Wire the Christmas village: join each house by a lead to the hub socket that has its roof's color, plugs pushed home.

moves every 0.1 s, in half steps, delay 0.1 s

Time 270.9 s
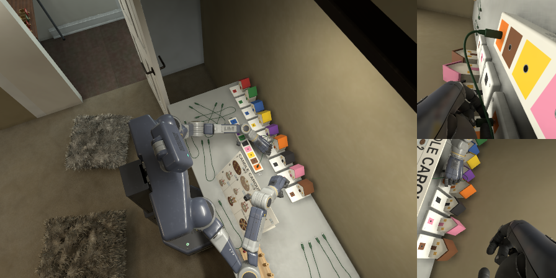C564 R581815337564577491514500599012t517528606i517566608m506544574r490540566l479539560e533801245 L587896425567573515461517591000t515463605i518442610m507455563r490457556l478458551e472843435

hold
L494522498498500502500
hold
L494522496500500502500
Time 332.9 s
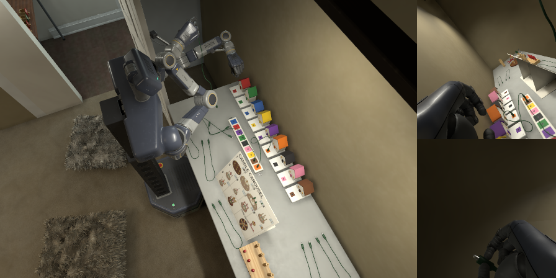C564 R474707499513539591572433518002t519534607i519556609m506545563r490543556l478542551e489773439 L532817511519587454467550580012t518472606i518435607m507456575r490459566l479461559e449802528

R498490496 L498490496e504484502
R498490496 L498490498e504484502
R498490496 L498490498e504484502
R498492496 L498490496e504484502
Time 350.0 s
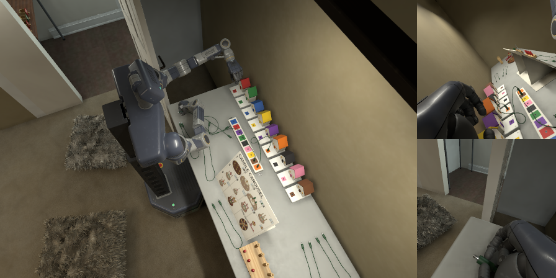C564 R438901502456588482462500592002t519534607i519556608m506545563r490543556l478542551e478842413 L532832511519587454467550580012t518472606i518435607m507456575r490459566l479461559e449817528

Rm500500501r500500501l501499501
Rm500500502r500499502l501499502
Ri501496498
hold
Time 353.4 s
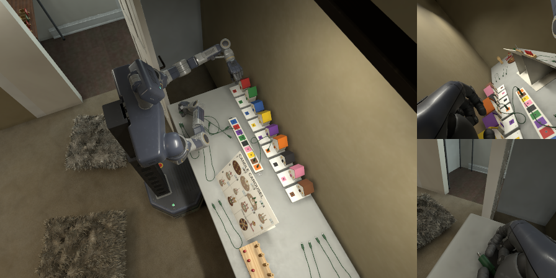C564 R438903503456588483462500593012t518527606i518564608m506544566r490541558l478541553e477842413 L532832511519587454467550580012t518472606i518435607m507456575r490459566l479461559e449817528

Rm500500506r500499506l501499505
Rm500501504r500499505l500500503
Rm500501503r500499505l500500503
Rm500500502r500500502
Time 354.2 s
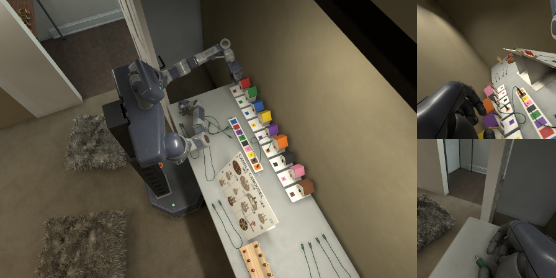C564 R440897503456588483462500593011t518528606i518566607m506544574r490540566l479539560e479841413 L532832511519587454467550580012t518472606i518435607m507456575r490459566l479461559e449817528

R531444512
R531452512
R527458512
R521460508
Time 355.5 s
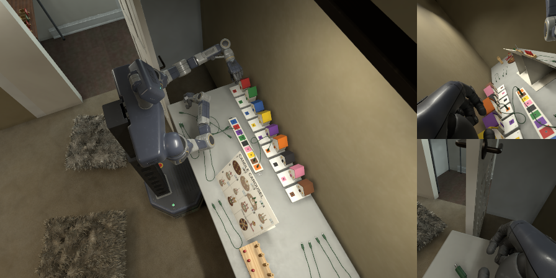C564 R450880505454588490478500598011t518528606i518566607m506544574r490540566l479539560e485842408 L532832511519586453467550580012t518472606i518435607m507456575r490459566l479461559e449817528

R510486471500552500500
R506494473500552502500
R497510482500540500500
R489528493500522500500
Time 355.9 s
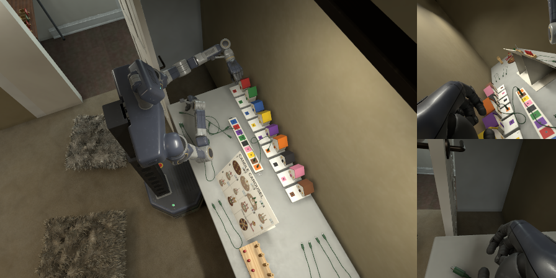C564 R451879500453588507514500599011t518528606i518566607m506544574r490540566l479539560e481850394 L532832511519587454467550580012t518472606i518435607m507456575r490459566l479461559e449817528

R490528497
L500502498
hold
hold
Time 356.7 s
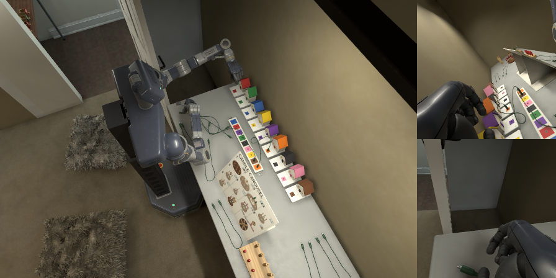C564 R444889501453588508517500599011t518528606i518566607m506544574r490540566l479539560e477851394 L532832511519587454467550580012t518472606i518435607m507456575r490459566l479461559e449817528

R466568503
R478562502
R490548499
R496532498
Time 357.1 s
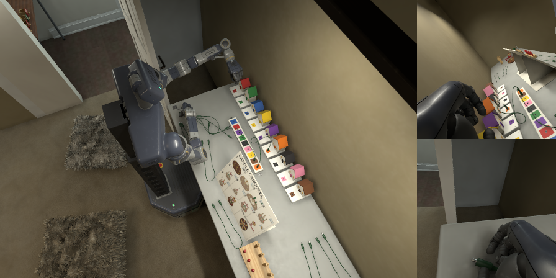C564 R439902502454588508518501598011t518528606i518566607m506544574r490540566l479539560e475852396 L532832511519587454467550580012t518472606i518435607m507456575r490459566l479461559e449817528

R498516498
hold
hold
Rt499504501i500497501
Ri500496501
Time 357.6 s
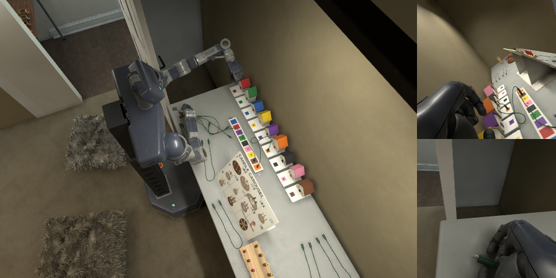C564 R439903502454588508518500598011t518529606i518565607m506544574r490540566l479539560e474852396 L532832511519587454467550580012t518472606i518435607m507456575r490459566l479461559e449817528

R500504496t499504500
R500504496t499503500i500495500
Ri500495500
R500502498t500502500i501495500
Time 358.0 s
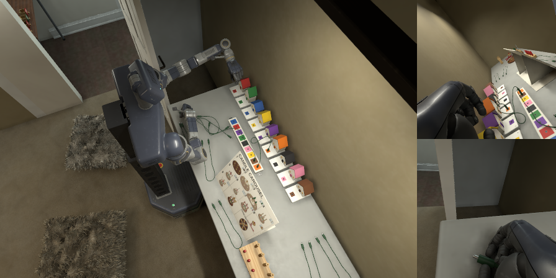C564 R439903502454588508518500598003t518533606i518560608m506543574r490540566l479539560e474852396 L532832511519587454467550580012t518472606i518435607m507456575r490459566l479461559e449817528

Rt500502500i501495500
Rt500499499i500499499
Rt500502498i500497498m500500499r500500498l500500498
R498504496t501505497i501495497m500500497r500500497l500500497
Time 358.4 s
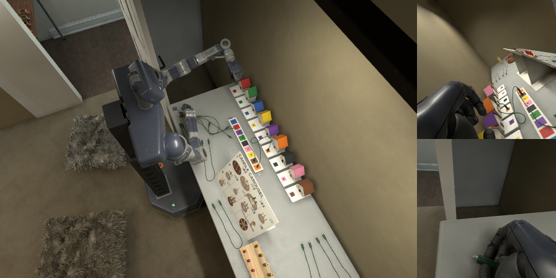C564 R439903502454588508518500598003t518533606i518557607m506543574r490540566l479539560e474852396 L532832511519587454467550580012t518472606i518435607m507456575r490459566l479461559e449817528

Rt500505498l501500497
Rt500502499i500497499m500500497r500500497l501500497
Rm500500497r500500497
R500504498m500500497l500500498
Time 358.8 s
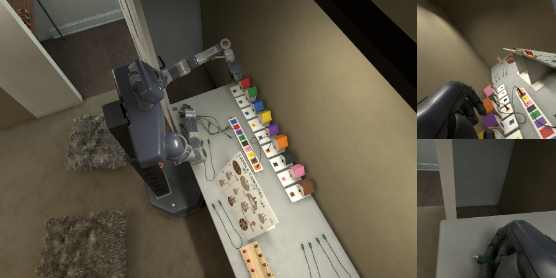C564 R439904502454588508518500598001t518534606i519557607m506544570r490540562l479539556e474852396 L532832511519587454467550580012t518472606i518435607m507456575r490459566l479461559e449817528

Rm500500497r500500497l500501498
Rt500502499m500500497
Rt500503499i501496499m500500497r500501498l500501498
Rt500504498i501496498m500500497r500501498l500501498
Rt500505498i501495498
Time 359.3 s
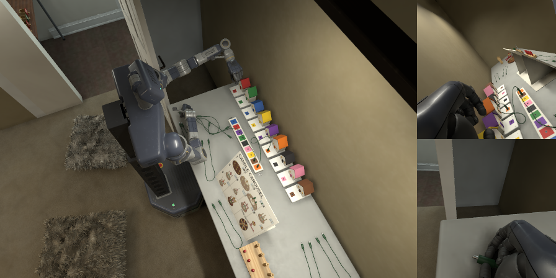C564 R439904502454588508518500598001t518534606i519557607m507544565r491541559l479541553e474852396 L532832511519587454467550580012t518472606i518435607m507456575r490459566l479461559e449817528

Ri501494497m500501498r499501498
Rt500506497l500501499
R500498498r499501498
R504472498m500501499r500501499l500501499
R514442497500500496500t501504498i501495498r500501499
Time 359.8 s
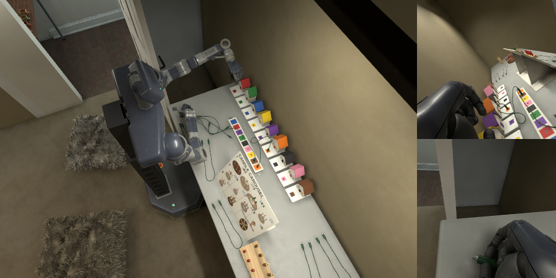C564 R439901502454588508518500598001t518535605i519557607m507545563r490542557l478542551e475852395 L532832511519586453467550580012t518472606i518435607m507456575r490459566l479461559e449817528

R543426491499498482500t500502499i500497499r500501499
R571424483496496468500m500499501r500501500l500499501
R587434477495496460500r500500501
R594446477495494456500t500503499i501496498
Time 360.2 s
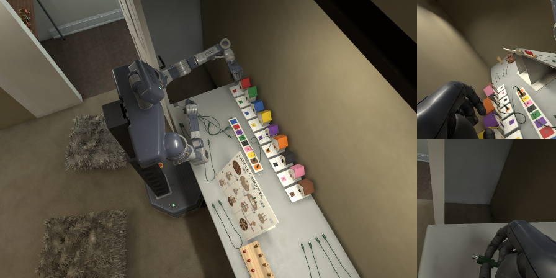C564 R453886499473596505516499599001t518535606i518557608m507545564r490543557l478541552e479851394 L532832511519587454467550580012t518472606i518435607m507456575r490459566l479461559e449817528

R598458476494494454500t501504498i501495497r500500499
R602466474494494450500t501505498i501494497m500501499l500501499e536484499
R602474472496494450500t501506497e536486493
R602478474496494450500i501494497
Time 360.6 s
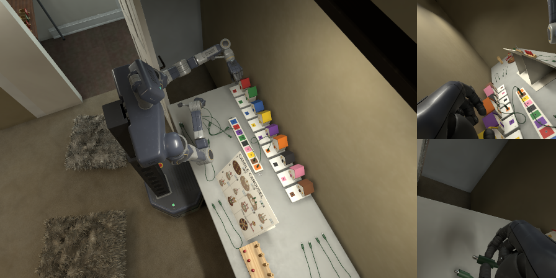C564 R477878493508600501511499599002t518534606i519556607m507545563r490543556l478542551e485849392 L532832511519586453467550580012t518472606i518435607m507456575r490459566l479461559e449817528

R600480474496494450500
R600480474496494450500t500503499i501496499l501500500
R602482472498494450500m500499501r500500501l501499501
R600484472498494450500m500499502r500500502
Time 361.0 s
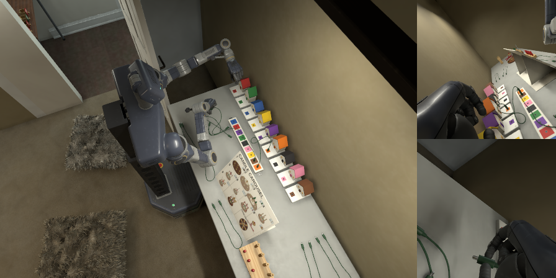C564 R501873487544590499506498600002t518534606i519557608m507545563r490543556l478542551e489848387 L532832511519586453467550580012t518472606i518435607m507456575r490459566l479461559e449817528

R600488472498494450500l501499502
R602494472498492450500m500500502e511500459
R598504472500492452500e507502455
R590512475501494456500
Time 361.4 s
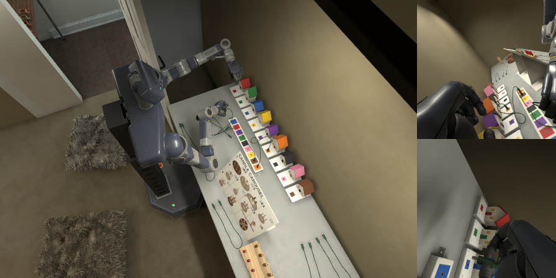C564 R524871481574567501500499600001t518534606i519557608m507544565r490543558l479541553e490849378 L532832511519587454467550580012t518472606i518435607m507456575r490459566l479461559e449817528

R561524483502496470500r500499501
R529532490501498484500
R510522495
R502508498500500498500
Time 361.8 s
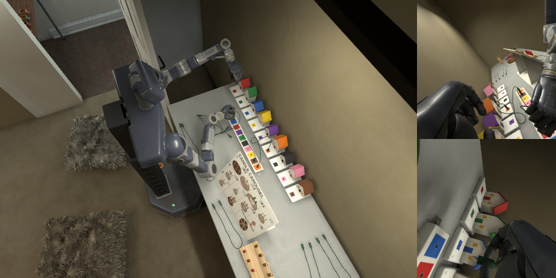C564 R534875479583555502498499600002t518534606i519557608m507544566r490542559l479541553e488850374 L532832511519587454467550580012t518472606i518435607m507456575r490459566l479461559e449817528

hold
hold
hold
R500522498
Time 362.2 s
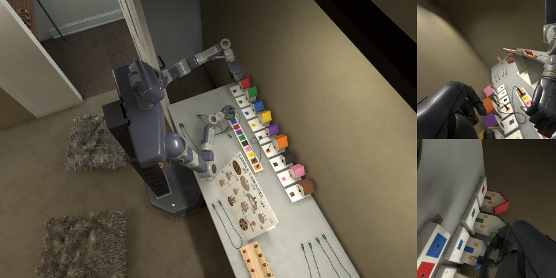C564 R534875479584555502498499600002t518534606i519557608m507544566r490542559l479541553e488850374 L532832511519587454467550580012t518472606i518435607m507456575r490459566l479461559e449817528

R502544500502500500500
R502558500
R502560498502498500500
R502548498
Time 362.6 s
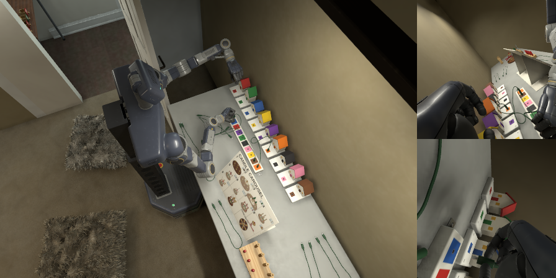C564 R535886479584555503498498600002t518534606i519557608m507544566r490542559l479541553e485852374 L532832511519587454467550580012t518472606i518435607m507456575r490459566l479461559e449817528

R502532498
R498516498
R498506498
hold
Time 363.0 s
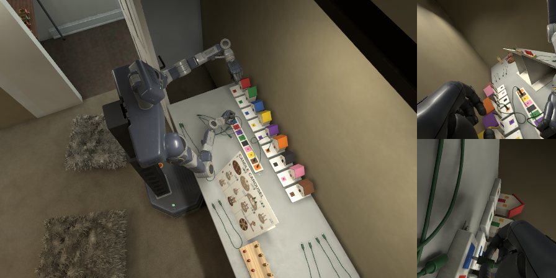C564 R535890479584555503497498600002t518534606i519557608m507544566r490542559l479541553e484852375 L532832511519587454467550580012t518472606i518435607m507456575r490459566l479461559e449817528

hold
hold
R500502498
R500506500
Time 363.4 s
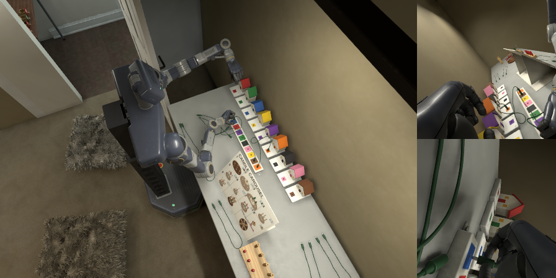C564 R535890479584555503497498600002t518534606i519557608m507544566r490542559l479541553e484852375 L532832511519587454467550580012t518472606i518435607m507456575r490459566l479461559e449817528

R500508500
R500510498
R500508498
R498506498
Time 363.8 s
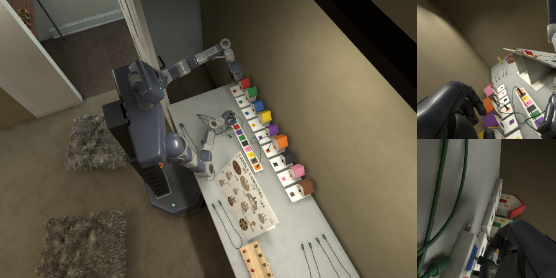C564 R535892479584555503497498600001t517534606i519556608m507544566r490542559l479541553e484852375 L532832511519587454467550580012t518472606i518435607m507456575r490459566l479461559e449817528

hold
hold
R500504498t501504499i500496497
Ri501495497m500500499r500501499l500500499
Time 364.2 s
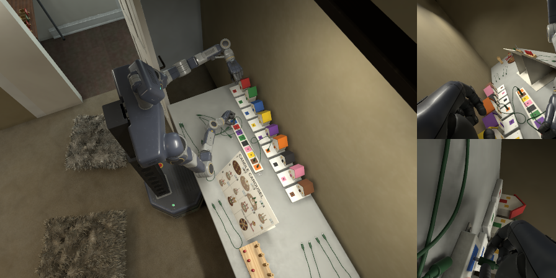C564 R535892479584555503497498600001t517534606i519556608m507544566r490542559l479541553e484852375 L532832511519587454467550580012t518472606i518435607m507456575r490459566l479461559e449817528

R498504496503500508500t502505498i501494496m500500498r500501498
R498504496503500518500t502506497l500501498
R496504496502500526500t502507497i501493496
R494502498502500528500r499501499
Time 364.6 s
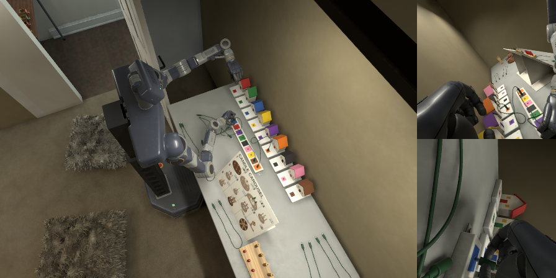C564 R535893479577564504498496600001t518534606i519556608m507544564r490543557l478542551e485851374 L532832511519587454467550580012t518472606i518435607m507456575r490459566l479461559e449817528

R496502498504500524500m500501499e530484496
R496504496503500518500t500507497
R498502496501500512500t500506497i501494497r500500499
Ri501495497
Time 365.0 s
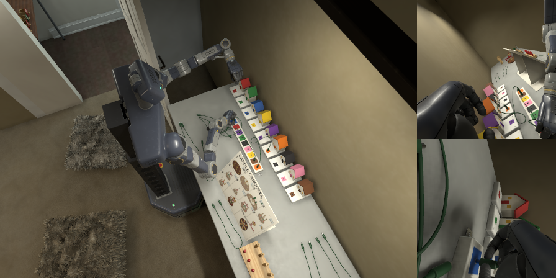C564 R534893479567574506498494600002t517534606i518556608m507545563r490543556l478542551e489849373 L532832511519587454467550580012t518472606i518435607m507456575r490459566l479461559e449817528

Ri501494496
Rt501507497i501493496
Rt501508497i501492496
Rt501508496
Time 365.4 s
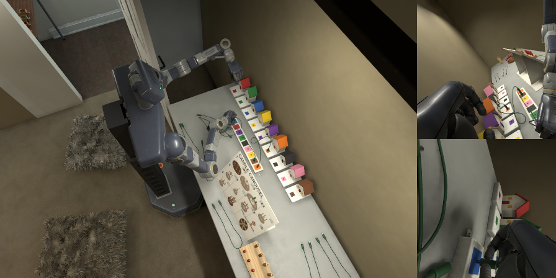C564 R534893479566574506499494600002t517534607i518557608m507545563r490543556l478542551e490849373 L532832511519587454467550580012t518472606i518435607m507456575r490459566l479461559e449817528

hold
Ri502492495
Rt501509496i502491495
Rt503517490i504484489m500499502r500499501l500499501
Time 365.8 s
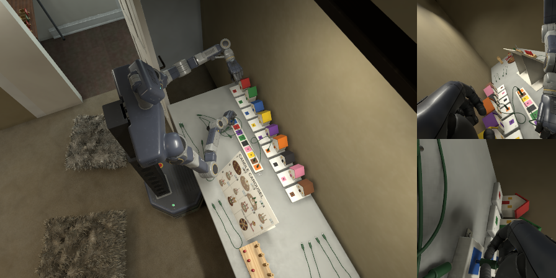C564 R534893479566574506499494600002t517534607i519557609m507545563r490543556l478542551e490849373 L532832511519587454467550580012t518472606i518435607m507456575r490459566l479461559e449817528

Rt504525482i505477481
R498502498500498500500t505529479i507474478m500500501r500500501l500500501
R498504498m500500499r500501500l500501500
R498506498502500500500i507473477
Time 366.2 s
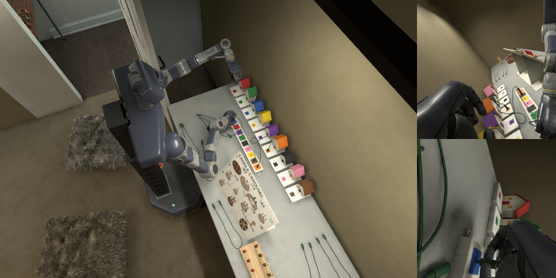C564 R534893479566574506498494600001t517535607i518557609m507545564r490543557l478541552e490849373 L532832511519587454467550580012t518472606i518435607m507456575r490459566l479461559e449817528

R498510498504500500500t505529478
R498512498r500500499
hold
hold
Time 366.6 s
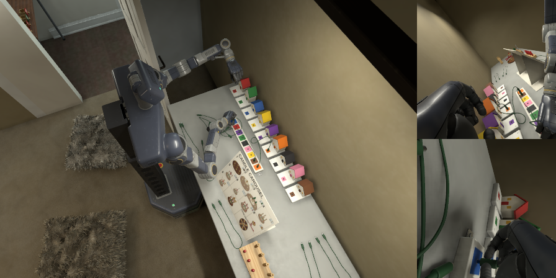C564 R533893479567574508498492600000t517535607i518557609m507545563r490543556l478542551e489850373 L532832511519587454467550580012t518472606i518435607m507456575r490459566l479461559e449817528

hold
hold
R498516498502502502500
R498524498504502502500
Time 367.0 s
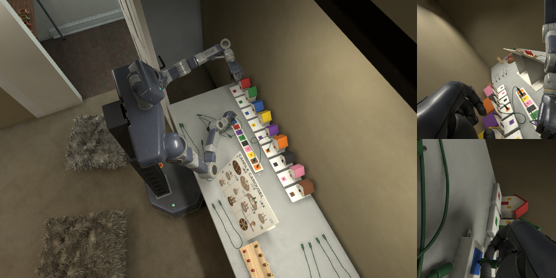C564 R533894479567574508498491600000t516535607i518557609m507545563r490543556l478542551e488850373 L532832511519587454467550580012t518472606i518435607m507456575r490459566l479461559e449817528

R498526498504500502500
R498526498504500502500
R496524498
R496526498502500502500
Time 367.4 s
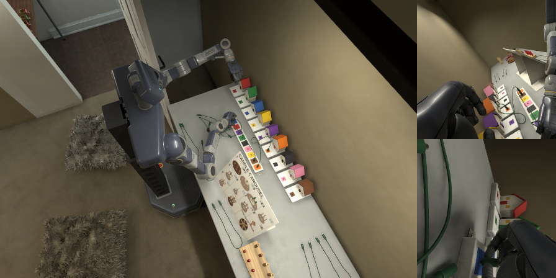C564 R534895479567574510498488599000t514537606i518558610m507545563r490543556l478542551e486851372 L532832511519587454467550580012t518472606i518435607m507456575r490459566l479461559e449817528

R496522498
hold
hold
hold
R496512498
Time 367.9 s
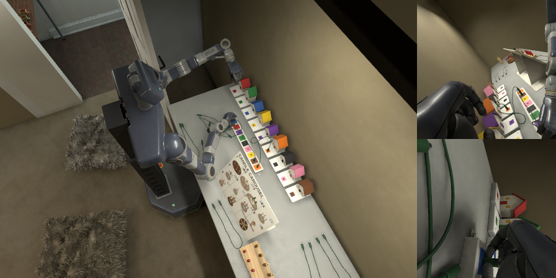C564 R534896479566574511498486599000t514536606i518558609m507545563r490543556l478542551e486851372 L532832511519587454467550580012t518472606i518435607m507456575r490459566l479461559e449817528

R496504498t506523484i506476480m500500501r500499501l501499501
R496502498t505510493i503489491m500499505r500499502l500500502
R496500498t503496499i500504497m500500506r500496506l501497505
R492498499t502491501i499509498m500499505r500498506l501498504
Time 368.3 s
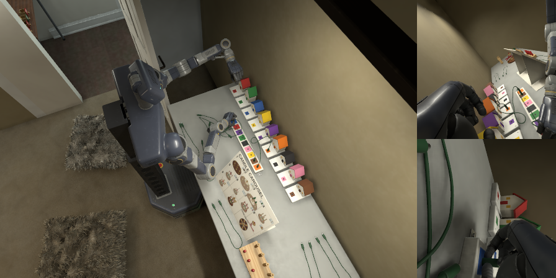C564 R534895479566574511498487599000t516536606i520557609m507544565r490542557l478541553e486851372 L532832511519587454467550580012t518472606i518435607m507456575r490459566l479461559e449817528

R486494497t501490502i496510499m500498506r500499506l501499503
R479480494t500493501m500500506r500500505l500500502
R467466492t500498500i499502500r500500503l500500502
R453452490i500499500r500500502
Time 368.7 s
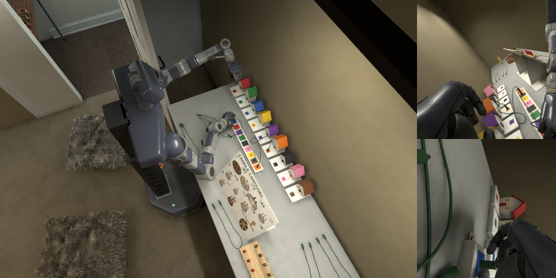C564 R530892478566574511498487599013t517527607i517567608m507543573r490540564l478540557e484852370 L532832511519587454467550580012t518472606i518435607m507456575r490459566l479461559e449817528

R445446488t500501500r500500501l500500502
R445450488
R451462490l501500501
R465474491
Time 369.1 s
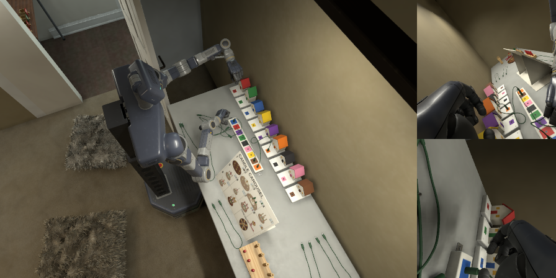C564 R518881477566574511498487599013t517528607i517566608m507544574r490540566l478539559e478854368 L532832511519587453467550580012t518472606i518435607m507456575r490459566l479461559e449817528

R481484493
R492494495
hold
hold
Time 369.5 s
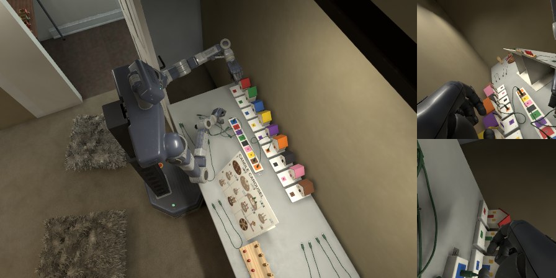C564 R515878476566574511498487599012t517528607i517566608m507544574r490540566l479539559e476855368 L532832511519587454467550580012t518472606i518435607m507456575r490459566l479461559e449817528

hold
R488500507499502514500
R475498516498504530500
R464496523499504542500e557478536
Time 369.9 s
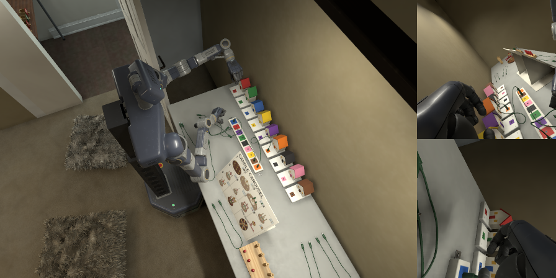C564 R512878478558581509501488599012t517528607i517566608m507544574r490540566l479539559e480854370 L532832511519587454467550580012t518472606i518435607m507456575r490459566l479461559e449817528

R458496527498504552500
R456494529498504556500
R454494530498504556500
R452496530498502558500
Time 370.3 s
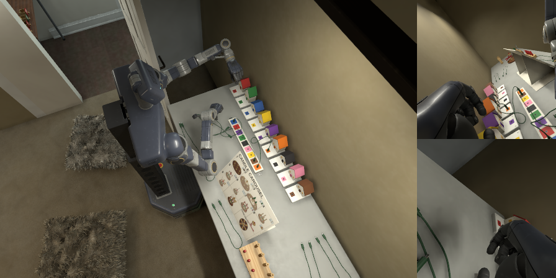C564 R501877484521597507508491599012t517528607i517566608m507544574r490540566l479539559e490849379 L532832511519587454467550580012t518472606i518435607m507456575r490459566l479461559e449817528

R452496530498500558500
R454498530496500558500
R454502528496500556500
R450512528498498554500
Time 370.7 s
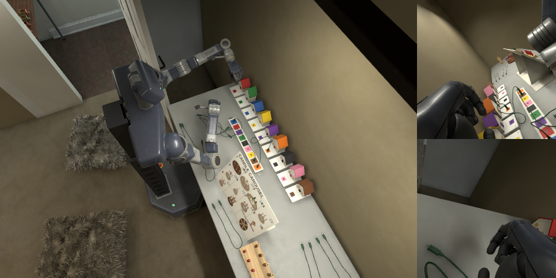C564 R490877491478597505511497599012t517528607i517566608m507544574r490540566l479539559e494845387 L532832511519587454467550580012t518472606i518435607m507456575r490459566l479461559e449817528

R450522526500498550500
R461530517501500534500
R474532506501500516500
R486522499500500506500
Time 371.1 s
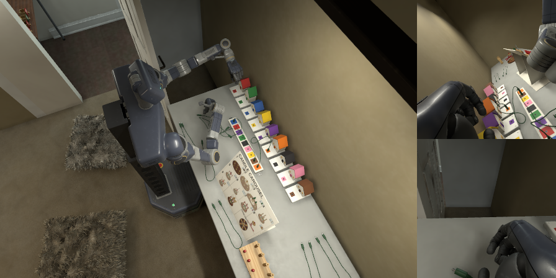C564 R481882496453588505510500599012t517528607i517566608m507544574r490540566l479539559e492845391 L532832511519587454467550580012t518472606i518435607m507456575r490459566l479461559e449817528

hold
R500502498
hold
R498504498
R486516499
